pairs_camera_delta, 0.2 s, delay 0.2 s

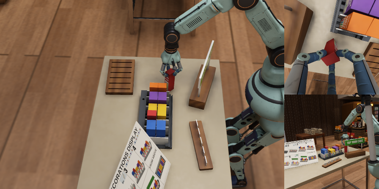R 139 -111 1768, 3 66 75, -94 -25 25, 32, tips 0 -23 146, 19 11 146, -22 13 146. Base. Camera 1389, -2 -66 -75

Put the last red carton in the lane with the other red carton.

position x=+4 y=-13 z=-22 rotation rx=-0.3 ry=-2.3 rz=-2.2 grip=-15 thumb thumb_x=+0 thumb_y=+10 thumb_z=-3 index index_x=-10 index_y=-6 index_z=-5 middle middle_x=+12 middle_y=-8 middle_z=-5 | base forward=+0 left=+0 turn_left=+0.0
